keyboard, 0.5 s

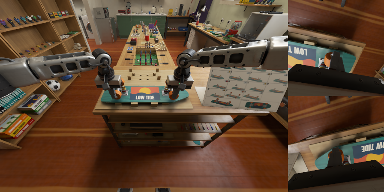R 166 371 370, 0 100 1, -100 -1 1, 0. L -166 371 373, 0 100 1, -100 0 1, 0. Base. Head 0 45. Camera 473, 0 71 71, 100 0 0

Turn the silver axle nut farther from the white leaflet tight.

R> d4 r13 z24 L> d14 r4
